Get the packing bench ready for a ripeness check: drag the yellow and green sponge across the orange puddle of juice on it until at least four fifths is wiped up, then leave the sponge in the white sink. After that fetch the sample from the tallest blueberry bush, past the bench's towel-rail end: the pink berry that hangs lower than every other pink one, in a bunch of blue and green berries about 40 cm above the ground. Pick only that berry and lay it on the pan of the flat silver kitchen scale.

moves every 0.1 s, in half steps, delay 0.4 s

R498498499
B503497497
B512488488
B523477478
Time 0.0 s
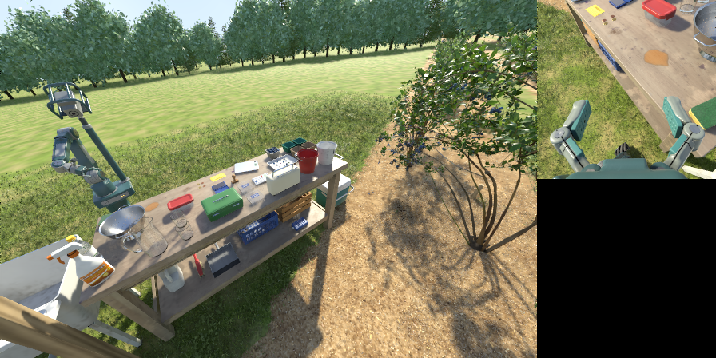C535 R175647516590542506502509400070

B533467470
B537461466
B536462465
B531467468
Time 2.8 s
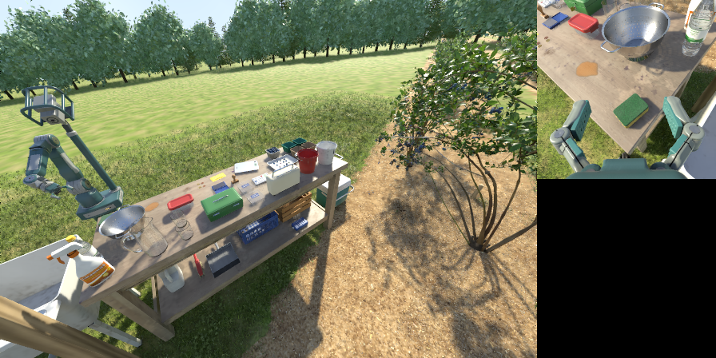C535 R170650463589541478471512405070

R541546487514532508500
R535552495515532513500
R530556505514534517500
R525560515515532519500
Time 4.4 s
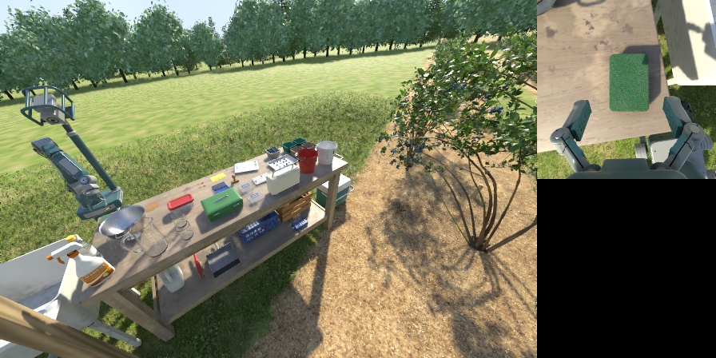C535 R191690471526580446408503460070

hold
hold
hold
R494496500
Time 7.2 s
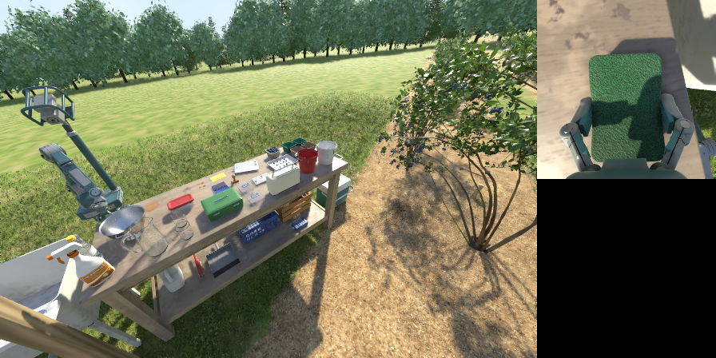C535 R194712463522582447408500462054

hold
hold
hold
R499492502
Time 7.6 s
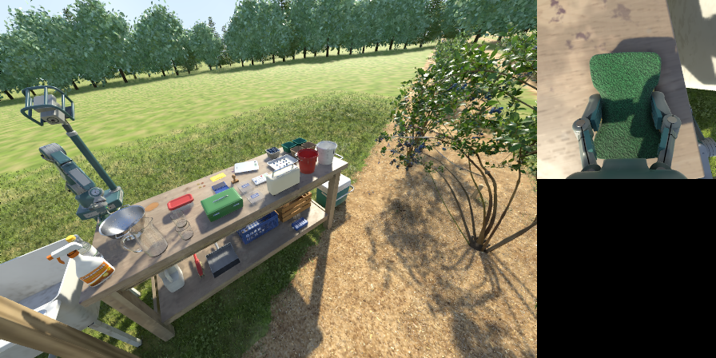C535 R194712463522582447408500462045

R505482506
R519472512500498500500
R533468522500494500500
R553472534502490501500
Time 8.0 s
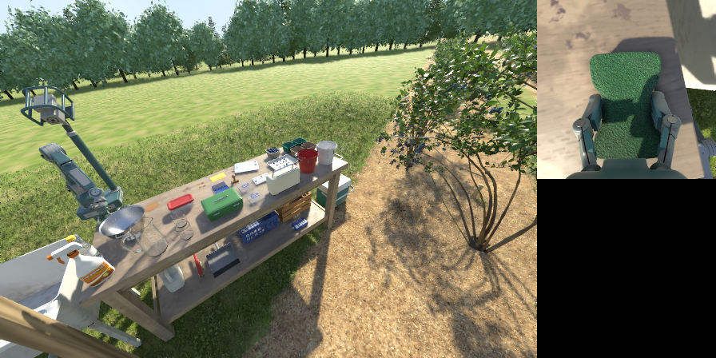C535 R194712463522582447408500462045

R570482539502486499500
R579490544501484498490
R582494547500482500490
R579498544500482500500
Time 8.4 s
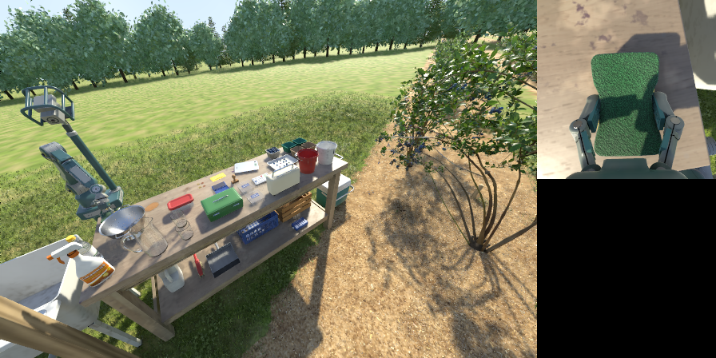C535 R200707467523582447409500459051

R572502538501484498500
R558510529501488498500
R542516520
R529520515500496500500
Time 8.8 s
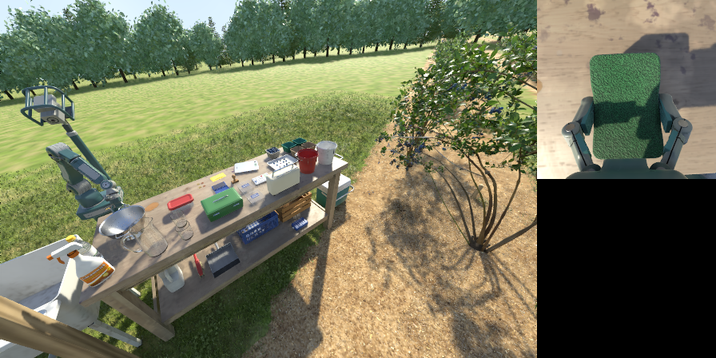C535 R218705476529582451415500448059

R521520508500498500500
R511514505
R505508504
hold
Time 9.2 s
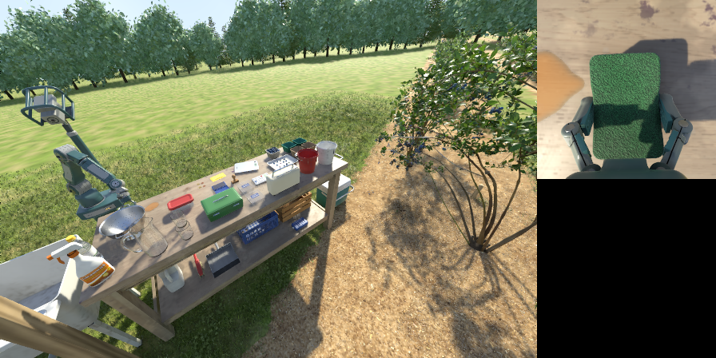C535 R231709482533582453418500442054

hold
hold
R503500503501500498496
R510500507501500498509
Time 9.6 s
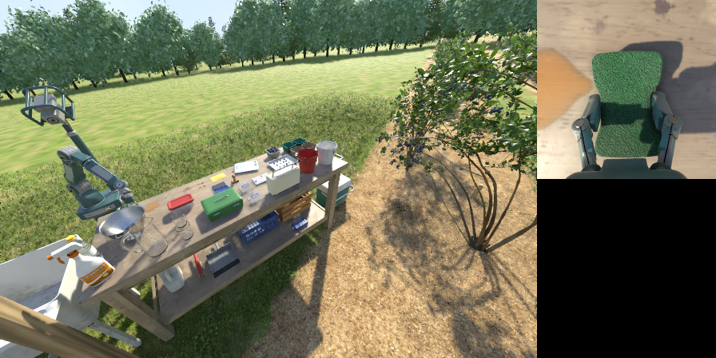C535 R233712483533582454419500442047

R521498512
R534498520
R542498527
R547500530
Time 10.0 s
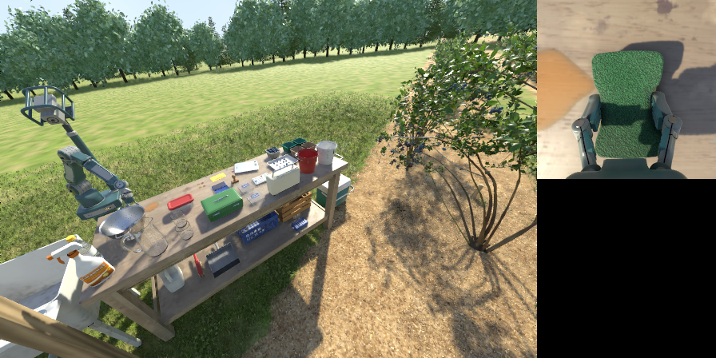C535 R234712483534582454419500442045

R549498531500500500507
R549498533
R549498533
R549498533501500498490
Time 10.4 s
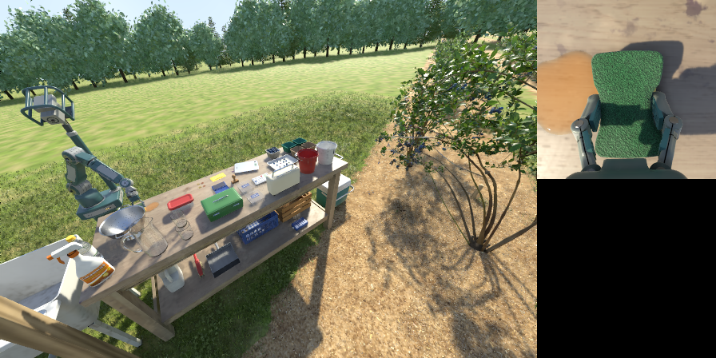C535 R242712488534582453419500442047

R549500533500500500490
R548500535500498500505
R548500535
R548498535
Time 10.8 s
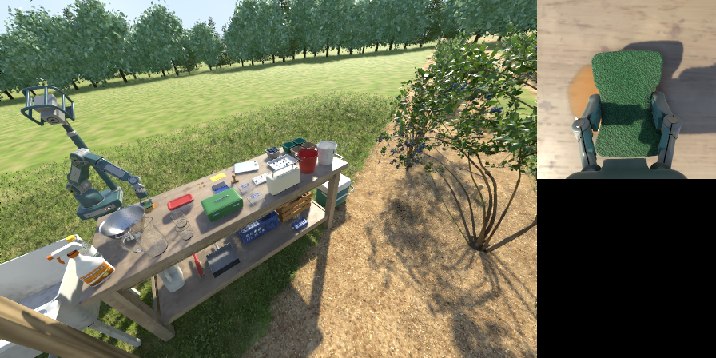C535 R254712495533582453419500442045

R546498528
R544498519
R530498505
R510500486
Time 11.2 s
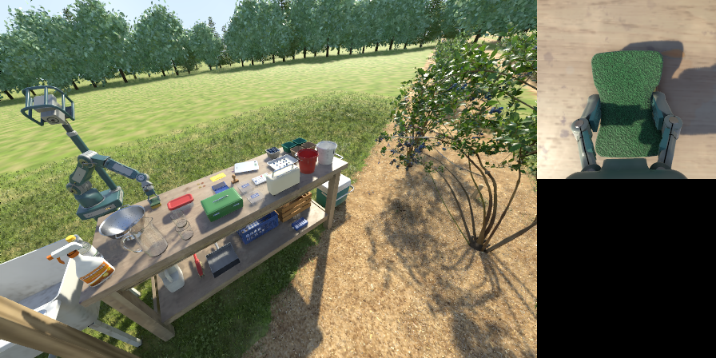C535 R265712502533582453419500441047

R487498473
R466498467501500498497
R452500463
R446500464
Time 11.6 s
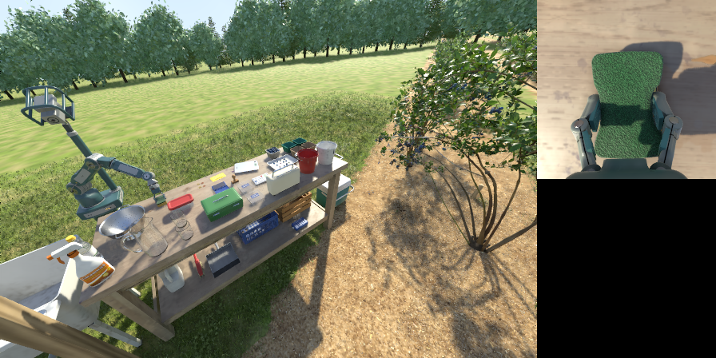C535 R273712504533582453419500441047

R444500465499502502496
R444500465499502502509
R444500465
R443500467
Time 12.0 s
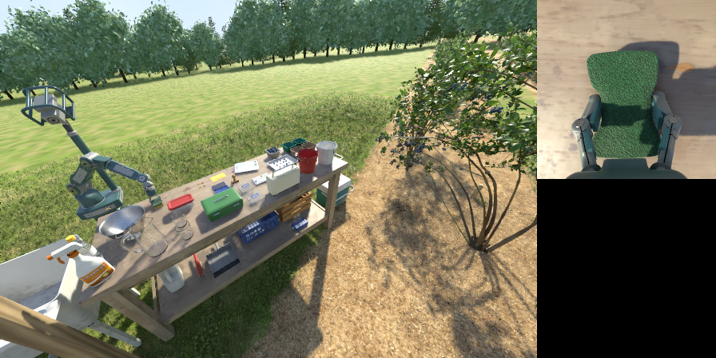C535 R266712498535582454419501441046

R442500471
R441500475
R439500480
R440500485
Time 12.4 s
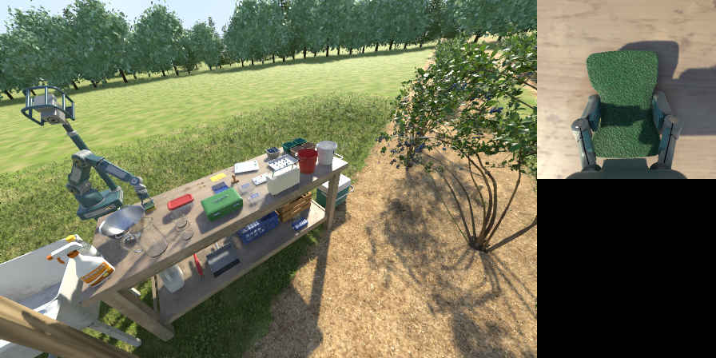C535 R255712491534582454419500441047

R449500489
R460500493
R474500495
hold
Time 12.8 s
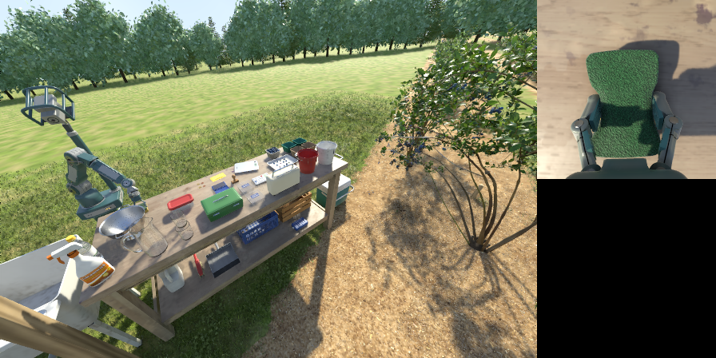C535 R243712486534582454419500441047

hold
hold
R490492499500500500500
R480486496
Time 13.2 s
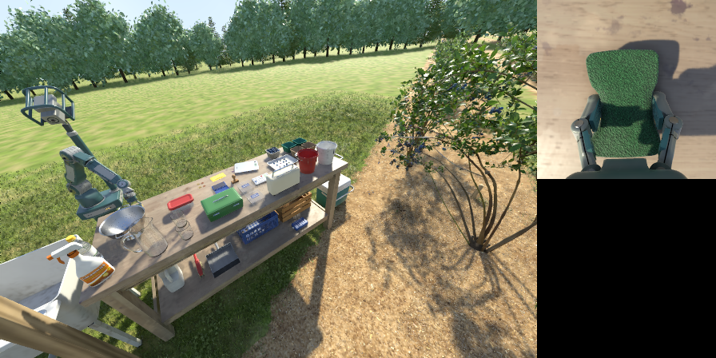C535 R237712485534582454419500442047

R469478491
R460468486500502500500
R447460476499504502500
R433458466499506502500
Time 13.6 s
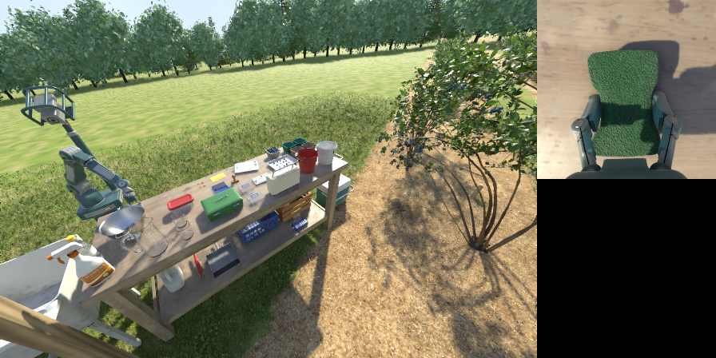C535 R236712485534582454419500442047

R424462455499510502500
R417468447499512502500
R413474441499514502500
R410476438499514502500
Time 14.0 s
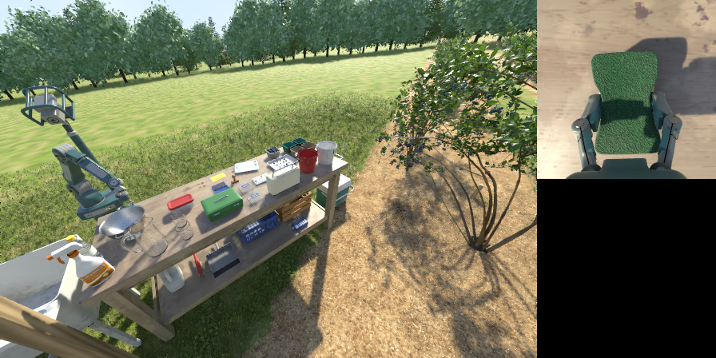C535 R226705481532582453418500443047

R412476437499514502500
R413478435498516501500
R418484430497516503500
R424490426499516504500
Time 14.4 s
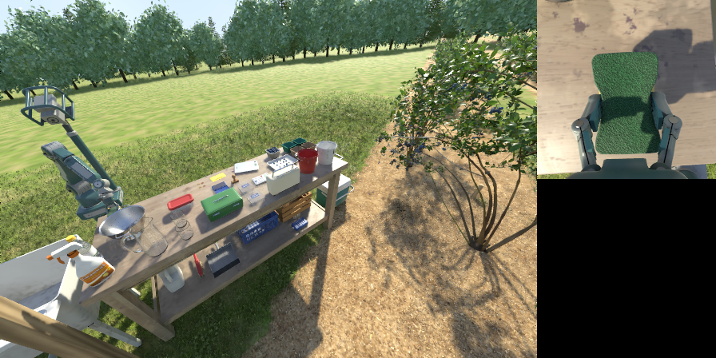C535 R208699469527582450413499451047

R429498421499516502500
R433502416499516502500
R439506409499516502500
R441510408499516502500
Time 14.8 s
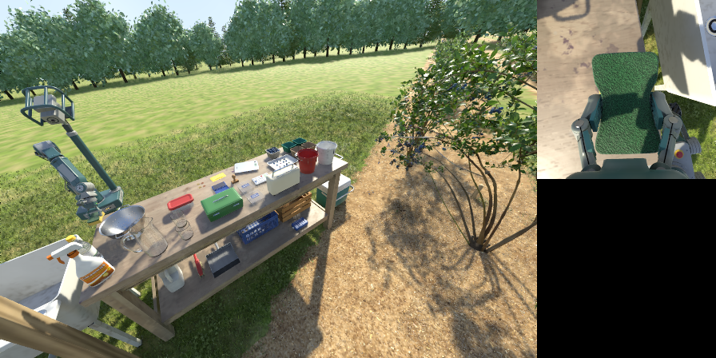C535 R189695454520582447408497461047

R444512407499514502500
R444512407500514500500
R444512407500516500500
R444510407499516502500
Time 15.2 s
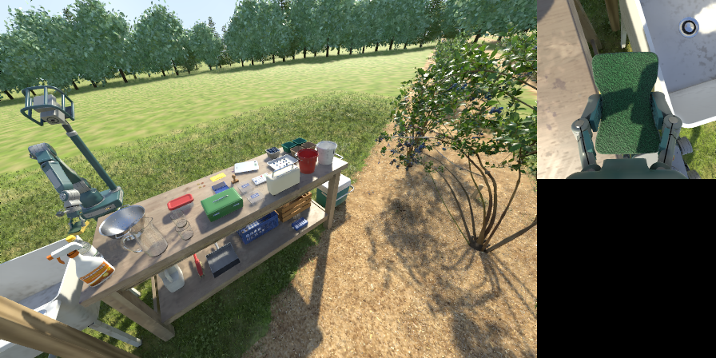C535 R175697435512583445404496472047

R442510406499516502500
R444512407499516502500
R448522412499514502500
R455532418500512500500
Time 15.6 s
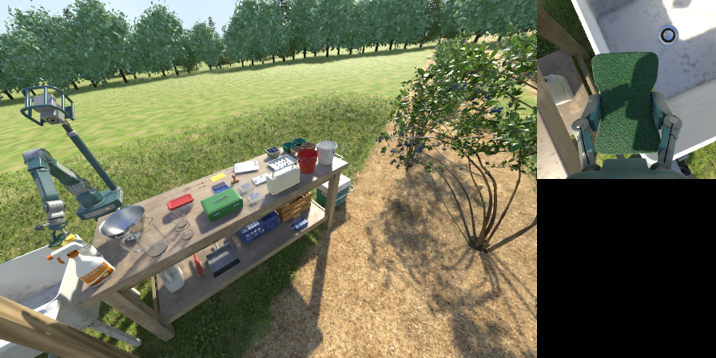C535 R162700415506583444402495483047

R465546425500510500500
R475560435502506501500
R485576446502504501500
R493588452502502501500
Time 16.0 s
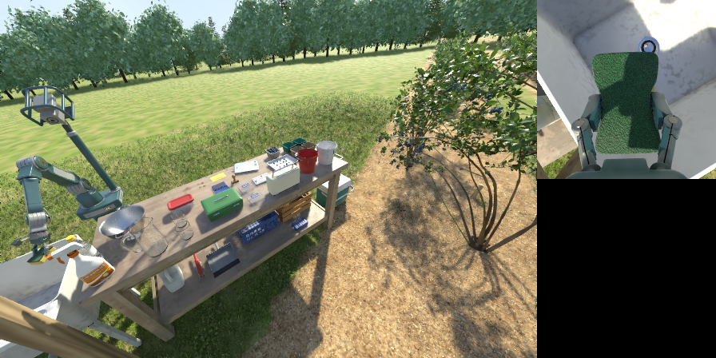C535 R150705395498583445400494494047

R498596458502500499500
R499598460502500499500
R500600465502500501500
R502600471502500501500
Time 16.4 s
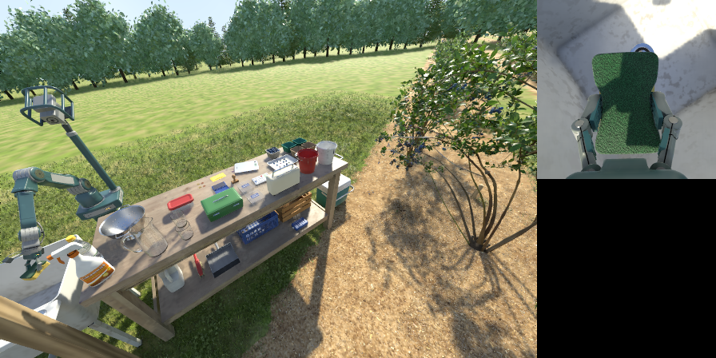C535 R145720381495584446400494499047

R502598478
R506598481
R506600485
R506598487
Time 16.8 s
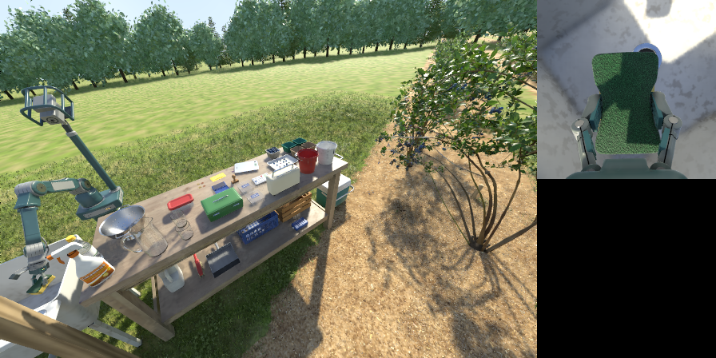C535 R144743373495586449400494499047

R506594487
R505590489
R505578491
R504562493
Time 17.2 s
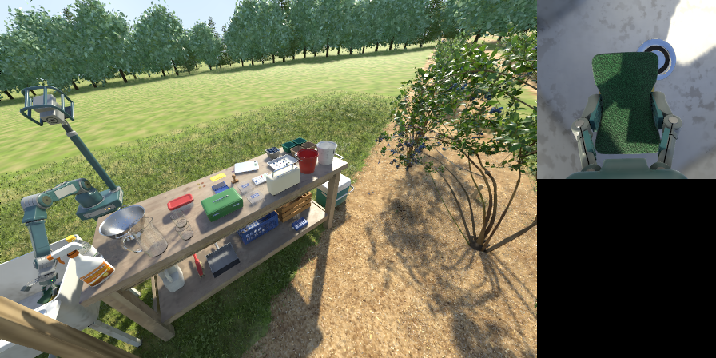C535 R144765369495586449400494499047

R503540497
R501524498
R501510498
hold
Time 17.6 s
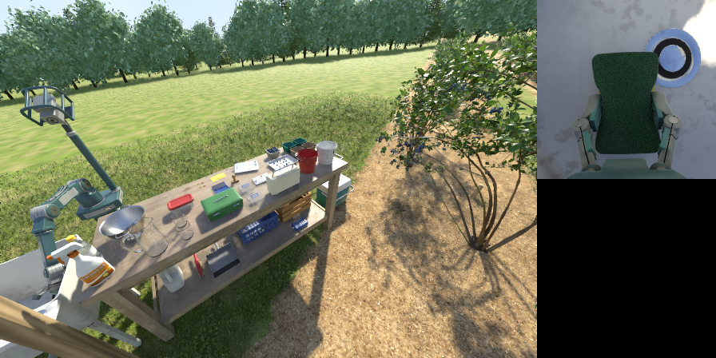C535 R145784366495586449400494499047

hold
hold
hold
hold
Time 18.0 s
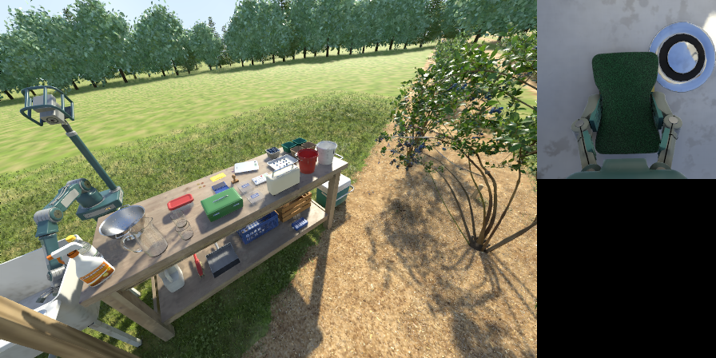C535 R145790366496586449400494499047

R501496504
hold
R501496502
hold
